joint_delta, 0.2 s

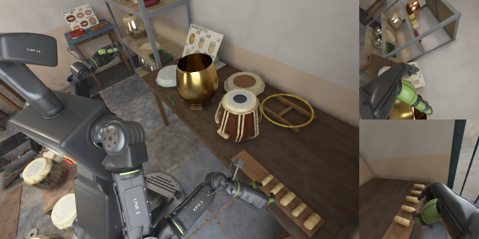R joints -50 22 43 118 -11 -57 132, 168 -650 111, 62 -39 -68, -49 -87 6, 20, tips 15 22 124, 15 71 125, 7 43 74, -10 40 66, -22 39 60. L joints 29 28 -8 140 18 -71 126, 490 160 491, 65 -75 11, -76 -63 17, 96, tips 15 12 123, 21 -106 124, 4 -106 125, -13 -107 122, -28 -104 102. Torso joints 421. Base. Camera -114 -544 821, 54 40 -74, 41 -89 -17

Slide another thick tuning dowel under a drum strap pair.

R506502528428507557492499t500499500i500500500m500500500r500500500l500500500 L501500500500500499500500 B500500500
